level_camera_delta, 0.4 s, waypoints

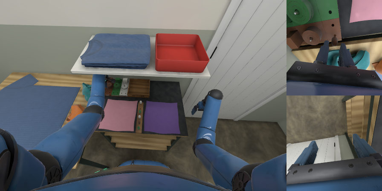R 421 772 392, 0 100 0, -100 0 5, 94. L -315 710 583, -18 98 8, -41 0 -91, 30. Head 3 54. Camera 794, 0 81 58, 100 0 0

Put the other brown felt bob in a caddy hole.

R500500500500500500500 L602488400500536500500 E501500
